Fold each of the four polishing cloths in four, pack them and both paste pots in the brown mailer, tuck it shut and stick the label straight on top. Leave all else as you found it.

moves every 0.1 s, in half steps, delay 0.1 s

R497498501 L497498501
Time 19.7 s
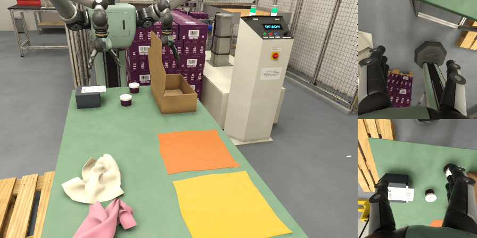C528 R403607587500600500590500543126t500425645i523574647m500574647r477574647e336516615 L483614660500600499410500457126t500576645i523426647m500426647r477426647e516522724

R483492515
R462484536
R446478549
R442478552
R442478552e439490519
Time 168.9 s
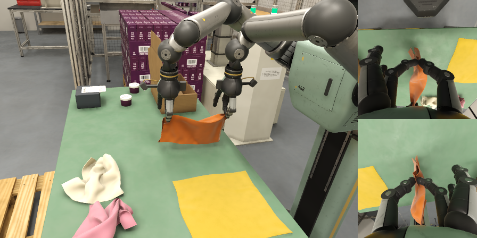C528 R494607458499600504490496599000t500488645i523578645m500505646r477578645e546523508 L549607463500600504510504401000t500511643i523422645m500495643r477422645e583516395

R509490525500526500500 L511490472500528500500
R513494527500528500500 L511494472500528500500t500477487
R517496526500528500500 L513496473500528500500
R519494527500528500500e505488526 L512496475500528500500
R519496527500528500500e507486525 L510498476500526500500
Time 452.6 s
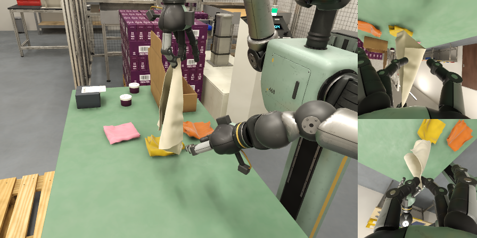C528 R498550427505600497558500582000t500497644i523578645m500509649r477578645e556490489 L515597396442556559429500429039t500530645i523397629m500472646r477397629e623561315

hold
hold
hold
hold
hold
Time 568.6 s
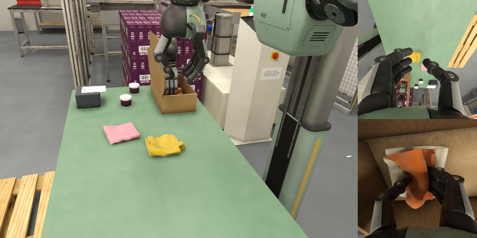C528 R492639582500600500526500403038t500473645i523527646m500528647r477528647e533515617 L501546391497599513403501477023t500521645i523481647m500481646r477481646e575464363

Rm500502500
Ri500502501r500501500
Ri500501501m500498500r500499500
Ri500500501m500497500
Ri500499501m500496500r500498500
Ri500499501r500498500
Ri500499500r500498500
Ri500499500m500498500r500498500
Ri500499500r500498500
R503496499i500499500
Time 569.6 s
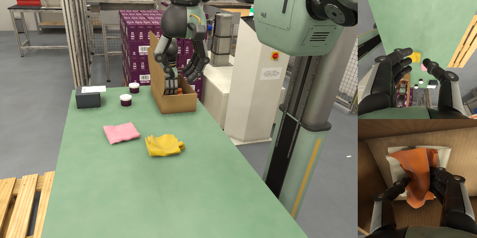C528 R492639581500600500526500403037t500472645i523528647m500527646r477528646e533515617 L501546391497599513403501477023t500521645i523481647m500481646r477481646e575464363

R503492499
R502488494i500499500
R504488491
R504492491
Rm500501500
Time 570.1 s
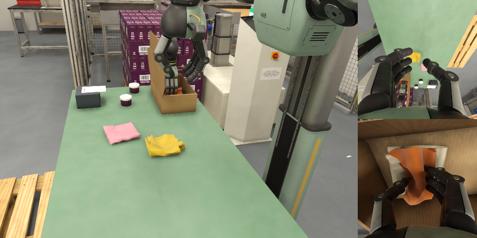C528 R492637580500600500526500403036t500472645i523527647m500526646r477526646e533515617 L501546391497599513403501477023t500521645i523481647m500481646r477481646e575464363

R503498497
hold
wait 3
R503498497
hold
hold
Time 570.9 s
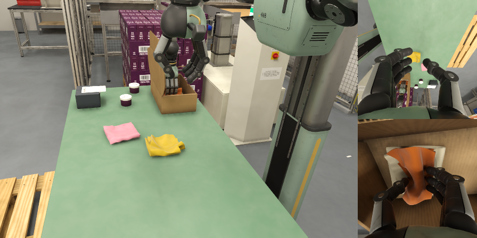C528 R493637579500600500526500403037t500472645i523526647m500527646r477526646e533515617 L501546391497599513403501477023t500521645i523481647m500481646r477481646e575464363

hold
Rt500504500i500497500m500497500r500497500
Rt500507500i500493500m500494500r500494500
Rt500510500i500490500m500490500r500491500
Rt500512500i500489500m500489500r500489500
Rt500506500i500495500m500493500r500494500
Rt500506500i500494500m500495500r500495500
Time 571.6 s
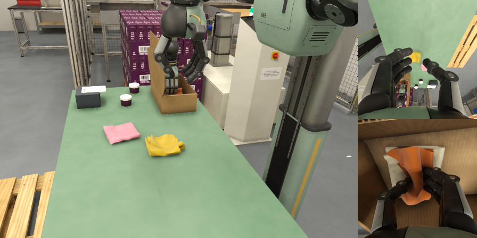C528 R493637579500600500526500403020t500481645i523518647m500518647r477518646e533515617 L501546391497599513403501477023t500521645i523481647m500481646r477481646e575464363

Rt500504498i500497499m500498499r500499499
Rt500514494i500492497m500493498r500493498
Rt500521490i500488496m500489496r500489496
Rt500517492i500491497m500491497r500491497
Rt500511495r500495498
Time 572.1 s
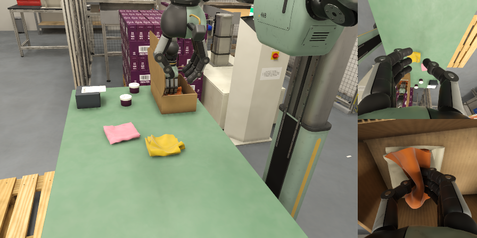C528 R493637579500600500526500403003t500492642i523508645m500513646r477509645e533515617 L501546391497599513403501477023t500521645i523481647m500481646r477481646e575464363

Rt500508497i500497499m500493498r500498500
Rt500505498i500499499m500494498r500499500
Rt500504499i500499500m500495499r500500501
Rt500502499i500500501m500496499
Rt500501500i500501500r500501500
R504496501t500500501i500501500m500497499r500501500
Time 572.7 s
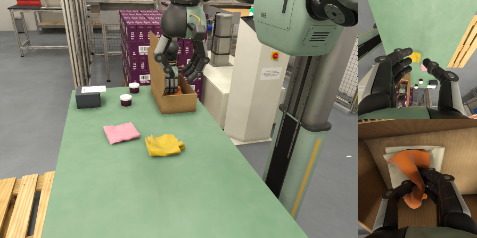C528 R493637579500600500526500403005t500491643i523509646m500513647r477510646e533515617 L501546391497599513403501477023t500521645i523481647m500481646r477481646e575464363

R504486501502500501500t500499501
R501476503506500502500m500498500r500501501
R500466506512500503500i500500501r500501501
R499460508514500503500t500499500
R499466508516500504500
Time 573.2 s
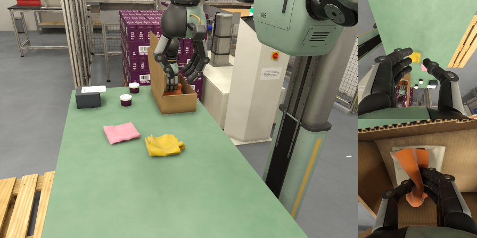C528 R492631581498600506526506404006t500489644i523510646m500513647r477512646e534513618 L501546391497599513403501477023t500521645i523481647m500481646r477481646e575464363

R499476508517500505500
R498482510517500505500
R499484513517500505500
R499488513517500505500
R497490512517500505500
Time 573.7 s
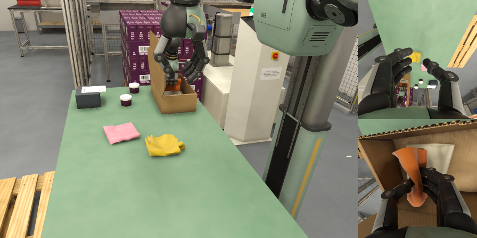C528 R492626584494598521525522406007t500488644i523510647m500512647r477512647e532512617 L501546391497599513403501477023t500521645i523481647m500481646r477481646e575464363

R500494511514500503500
R501496507508500501500
R500498504
R502498501502500501500
R503498499
